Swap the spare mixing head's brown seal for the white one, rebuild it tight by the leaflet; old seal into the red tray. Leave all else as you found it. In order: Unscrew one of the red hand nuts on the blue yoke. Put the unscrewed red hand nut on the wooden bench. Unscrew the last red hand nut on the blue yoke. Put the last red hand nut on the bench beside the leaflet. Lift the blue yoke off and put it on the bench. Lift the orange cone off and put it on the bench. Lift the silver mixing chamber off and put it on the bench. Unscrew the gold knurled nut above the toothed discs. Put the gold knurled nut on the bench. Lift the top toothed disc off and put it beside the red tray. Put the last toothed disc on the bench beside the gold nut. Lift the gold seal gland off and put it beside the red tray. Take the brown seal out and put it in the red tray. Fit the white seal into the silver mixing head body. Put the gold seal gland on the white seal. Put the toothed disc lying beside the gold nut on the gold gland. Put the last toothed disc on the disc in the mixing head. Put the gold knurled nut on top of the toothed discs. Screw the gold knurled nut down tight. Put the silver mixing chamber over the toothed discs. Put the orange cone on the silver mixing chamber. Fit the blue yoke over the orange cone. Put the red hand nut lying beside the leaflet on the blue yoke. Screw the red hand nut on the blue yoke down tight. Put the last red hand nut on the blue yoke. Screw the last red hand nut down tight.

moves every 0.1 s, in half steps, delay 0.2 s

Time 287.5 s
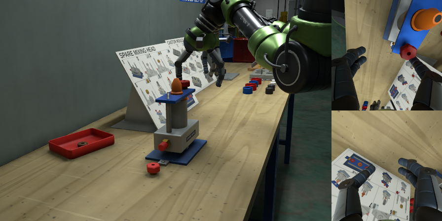C516 R540550558500600500530500405051t500465646i512533647m488533647e615520496 L524546484500600500402500520097t500560645i512446647m488446646e569526407

L503498499t500493501
L518498500
L533500496t500493500
L541500484
L538500467t500492500
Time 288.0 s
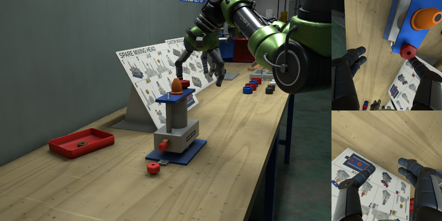C516 R540550558500600500530500405051t500465646i512533647m488533647e615520496 L524546484500600500402500520095t500558645i512446647m488446646e569526407

L521500450t500493501
L501500441
L478500448t500501500
L464500463t500504500
L456502486t500506500
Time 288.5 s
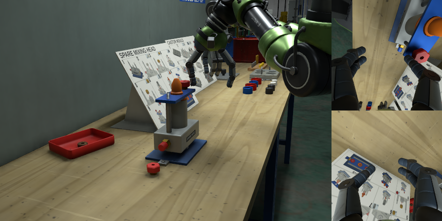C516 R541550558500600500530500405051t500465646i512533647m488533647e616520496 L531546479500600500402500521085t500548646i512446647m488446646e572527400

L455500508t500509499
L466500530t500511499
L479498545t500511499
L498496547t500510499
L514496537
